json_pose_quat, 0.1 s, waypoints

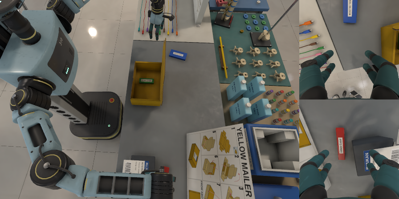R 534 -501 106, 0 0 -100, -98 22 0, 93, tips 19 -55 131, 19 55 131, -19 54 131, -19 -54 131. L 541 276 150, 0 0 -100, -33 -94 0, 72, tips 19 44 131, 19 -44 131, -19 -44 131, -19 44 131. Base. Camera 505 -448 825, -1 40 -92, 100 0 -1
{"right": {"position": [0.534, -0.501, 0.106], "rotation": [0.000, 0.625, -0.781, 0.000], "gripper": 0.093, "thumb": [0.019, -0.055, 0.131], "index": [0.019, 0.055, 0.131], "middle": [-0.019, 0.054, 0.131], "ring": [-0.019, -0.054, 0.131]}, "left": {"position": [0.541, 0.276, 0.150], "rotation": [0.000, 0.986, -0.166, 0.001], "gripper": 0.072, "thumb": [0.019, 0.044, 0.131], "index": [0.019, -0.044, 0.131], "middle": [-0.019, -0.044, 0.131], "ring": [-0.019, 0.044, 0.131]}, "base": [0.000, 0.000, 0.000]}

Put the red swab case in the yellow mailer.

{"right": {"position": [0.532, -0.501, 0.106], "index": [0.019, 0.054, 0.131]}, "left": {"position": [0.539, 0.276, 0.150], "rotation": [0.002, 0.986, -0.166, 0.001], "gripper": 0.073, "thumb": [0.019, 0.045, 0.131], "index": [0.019, -0.045, 0.131]}, "base": [0.010, 0.000, 0.000]}
